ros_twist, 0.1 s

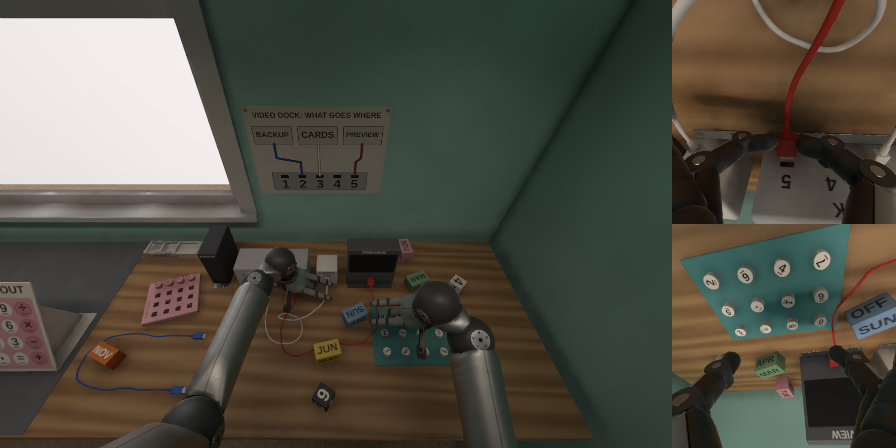R 467 -200 898, 35 -8 -93, 11 99 -4, 88, tips 0 -53 145, 23 103 129, 0 52 146, -23 103 129. L 613 123 791, 26 -8 -96, 11 99 -5, 16, tips 0 20 129, 23 -103 128, 0 -14 131, -23 -103 128. Base. Head 0 44. Camera 136 0 1554, 72 0 -70, 0 -100 0

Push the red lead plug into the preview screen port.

right_twist: {linear: {x: 0.000, y: 0.000, z: 0.000}, angular: {x: 0.00, y: 0.00, z: 0.00}}
right_gripper: {position: 0.088}
right_thumb: {thumb_x: 0.000, thumb_y: 0.000, thumb_z: 0.000}
right_index: {index_x: 0.000, index_y: 0.000, index_z: 0.000}
right_middle: {middle_x: 0.000, middle_y: 0.000, middle_z: 0.000}
right_ring: {ring_x: 0.000, ring_y: 0.000, ring_z: 0.000}
left_twist: {linear: {x: 0.007, y: -0.002, z: 0.001}, angular: {x: 0.00, y: 0.00, z: 0.00}}
left_gripper: {position: 0.001}
left_thumb: {thumb_x: 0.000, thumb_y: 0.000, thumb_z: 0.000}
left_index: {index_x: 0.000, index_y: 0.000, index_z: 0.000}
left_middle: {middle_x: 0.000, middle_y: 0.000, middle_z: 0.000}
left_ring: {ring_x: 0.000, ring_y: 0.000, ring_z: 0.000}
cmd_vel: {linear: {x: 0.000, y: 0.000}, angular: {z: 0.00}}
head: {pan: 0.00, tilt: 0.00}
